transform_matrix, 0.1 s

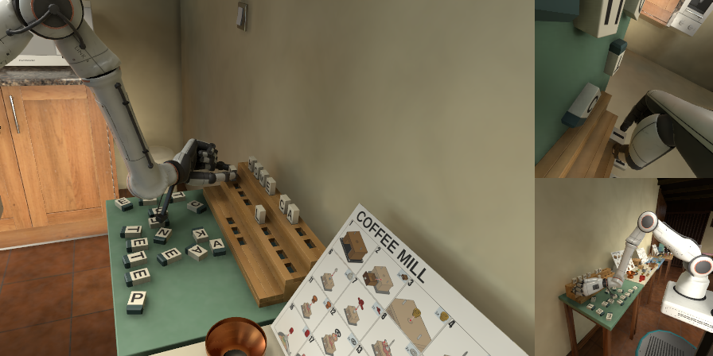R 740 267 91, 98 3 -20, -3 100 2, 16, tips 21 41 177, 22 93 178, 10 64 89, -15 60 80, -31 59 73. Base. Camera 424 -747 620, 36 81 -46, 93 -36 8
matrix: -0.197 -0.032 0.980 0.740 0.009 0.999 0.034 0.267 -0.980 0.015 -0.196 0.091; gripper: 0.016; thumb: 0.021 0.041 0.177; index: 0.022 0.093 0.178; middle: 0.010 0.064 0.089; ring: -0.015 0.060 0.080; little: -0.031 0.059 0.073
base: 0.000 0.000 0.000

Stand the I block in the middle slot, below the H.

matrix: -0.197 -0.032 0.980 0.732 0.009 0.999 0.034 0.264 -0.980 0.016 -0.197 0.092; gripper: 0.024; thumb: 0.021 0.032 0.177; index: 0.022 0.101 0.178; middle: 0.010 0.062 0.093; ring: -0.015 0.059 0.082; little: -0.030 0.057 0.076
